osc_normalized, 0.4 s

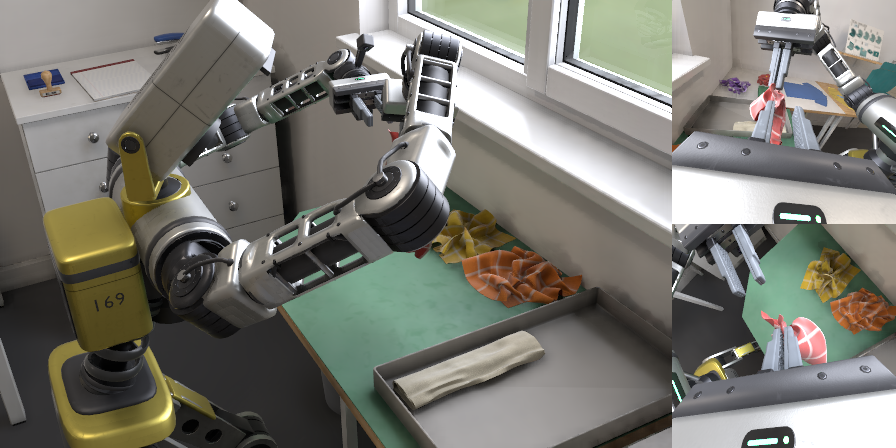R 445 -54 344, 10 56 -82, 91 -39 -15, 3. L 446 45 343, -18 -98 -9, -98 18 0, 26. Base. Camera -151 -1078 875, 35 79 -50, 90 -44 -5

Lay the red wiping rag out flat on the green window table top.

[0.000, 0.000, 0.000, 0.000, 0.000, 0.000, 0.89, -0.022, -0.162, -0.041, 0.000, 0.000, 0.000, 0.53, 0.000, 0.000, 0.000]
